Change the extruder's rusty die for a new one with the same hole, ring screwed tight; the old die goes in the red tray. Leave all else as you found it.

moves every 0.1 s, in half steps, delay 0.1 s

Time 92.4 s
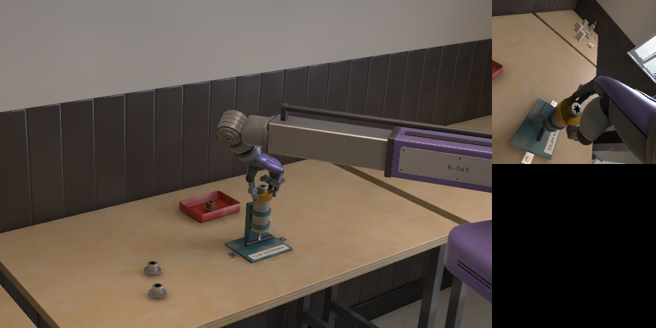C522 R522706714501600501587499550042t504519621i525576623m507576623r492529565l483531557e523655688

Rt526540483i496478495m498476491
Rt527537486i496481497m498479493
Rt526533489i496483497m498481494
Rt520528493i497486498m500485496
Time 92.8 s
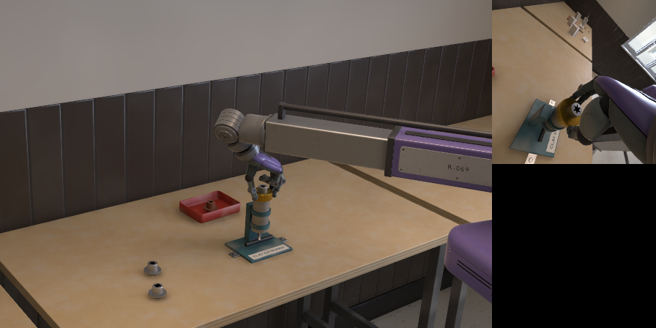C522 R522706714501600500590499544042t504518621i525576623m505574623r492529564l483531557e522655689

R497498506499500501500t508511499i499493500m501495499r500500499
R497498506499498501500t498500500i500499500m501502500r500500501
R497498506500496500500t499499500i500499500m501502500r499500500
R497498506500492500500i500500499r500500499
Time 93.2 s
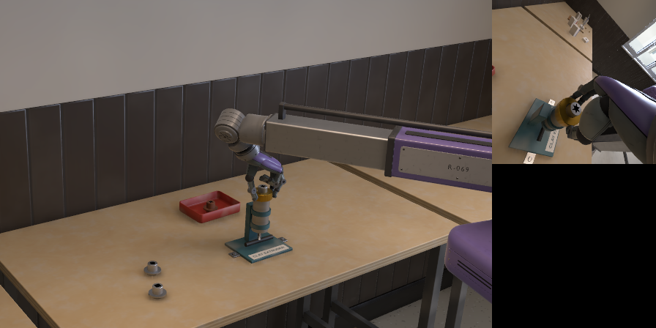C522 R522706714500600500590500544043t504518621i525577623m505574623r492529564l483531557e522655689

R498498504500478500500t501499500m501501500r500500499
R500498503500462503500t502498500i500502500m500502500
R500498500500434503500t504495499i500506500m500505499r500500503l500500502
R501498499500408500500t513503500i499500500m501498499r499503513l499501513
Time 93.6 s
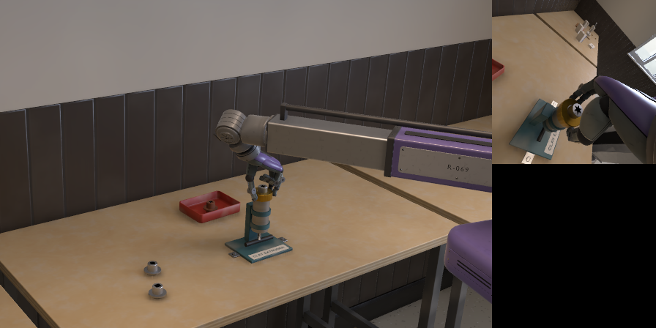C522 R522706715500600500583500556049t503515621i525579623m506578623r492529565l483531557e524655687

R503496500500406500500t512517498i498491500m500490498r499502510l499501512
R503496500501424501500t510533493i498481499m500481496r499501503l500501506
R503498500501454501500t506545483i498476496m499476492r500499496l501500497
R501498499501478501500t504545481
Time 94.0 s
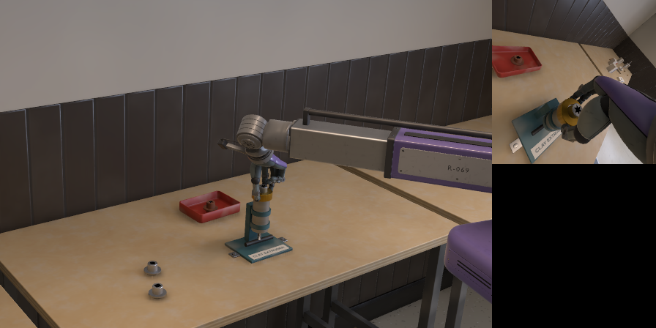C522 R522706715500600499540500592047t514516622i524578623m505577623r492530575l482532567e538655679

R500498500t503542484i498479496m500479493r500499496l501500496
Rt502538486i498481497m501480494r500499496l501500496
Rt501533489i498484497m501483495r500499496
Rt501524494i498489499m501487497r500499496l501500496
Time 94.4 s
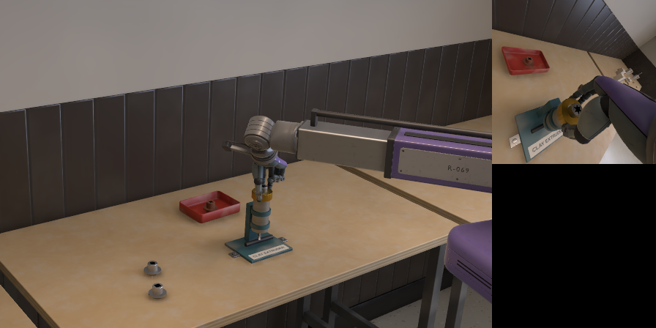C522 R521706714500600500531500595045t513517622i525577623m505577623r492529570l483531562e540655678

R503498500500504500500t501517496i498493499m500491498r500500496l500500496
R503498500500516500500t501513498i498495500m501493499r500500496
R503498500500532500500t500509499i499497500m500494499l500500499
R503498500500546500500m500495499r500501497l501500501
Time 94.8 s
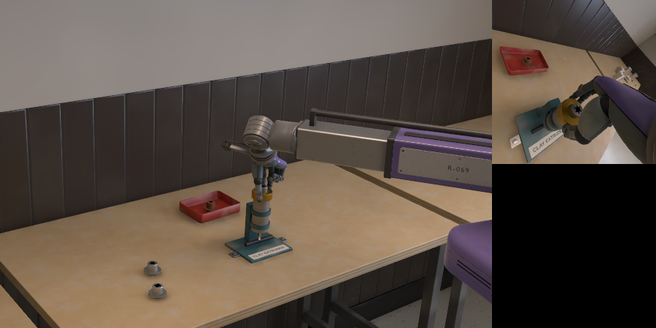C522 R521706715500600500535500594047t511516622i525578623m506578623r492528566l483531557e539655679

R503500500500556500500t502513497i499495499m500492498
R504500499500560500500t503518496i498493499m500490497
R504498499500560500500t504524495i498489499m500487497
R503498500499556499500t507536488i498482498m499480494r499500499l500500502
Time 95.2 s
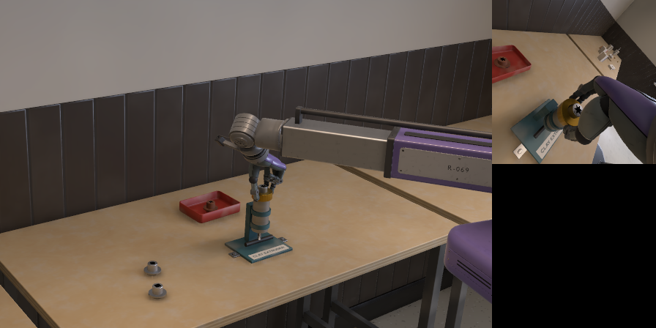C522 R521706715499600500564500576047t509516621i525578623m507578623r492529564l483531557e531655682

R503498500499550499500t510544482i497478496m498476492
R503498500499542499500t514543482m497475491l500500501
R503496497500534500500t517544482i496478496m497473491r500500498
R503496497500522500500t520543482i495478495
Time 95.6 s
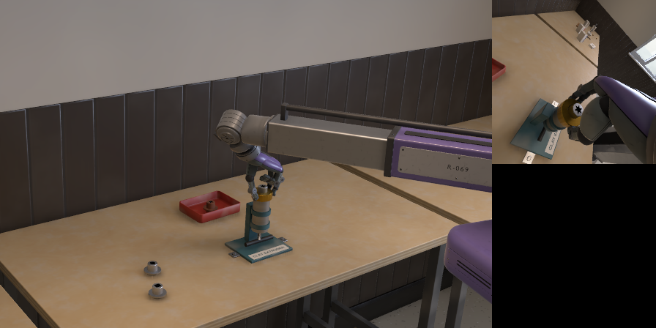C522 R521706715500600500586500551042t501519620i526575623m507577623r492529565l483531557e523655688

Rt522541483m499475491
Rt524538486i495481496m499477492l501500500
Rt525534489i495484497m499481494
Rt525531491i495486498m499482495
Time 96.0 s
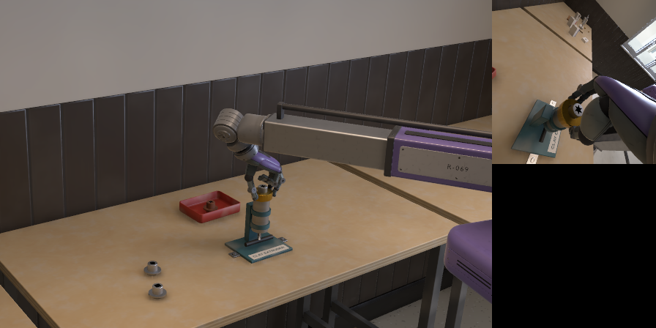C522 R522706715500600501590499543041t499520620i527575623m507577623r492529564l483531557e522655690

R501496499499502501500t513516498i497493499m499491498r500500499
R503498500499500501500t499500500i500499500m499500500r500500501l500500501
R501498501499496501500i500499500m500501500r500500501
R500498500500494500500t499500500i500499500r499500500
